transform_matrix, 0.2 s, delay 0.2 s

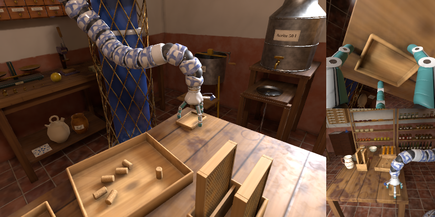R 433 436 18, 0 0 -100, 72 -69 0, 134, tips 0 -75 147, 65 38 147, -65 38 147. Camera 1280 285 539, -88 -1 -48, 2 100 -5
matrix: 0.694 0.720 0.000 0.433 0.720 -0.694 0.002 0.436 0.002 -0.001 -1.000 0.018; gripper: 0.134; thumb: 0.000 -0.075 0.147; index: 0.065 0.038 0.147; middle: -0.065 0.038 0.147

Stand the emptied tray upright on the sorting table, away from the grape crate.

matrix: 0.692 0.721 0.034 0.429 0.718 -0.692 0.077 0.425 0.079 -0.029 -0.996 0.076; index: 0.065 0.037 0.147
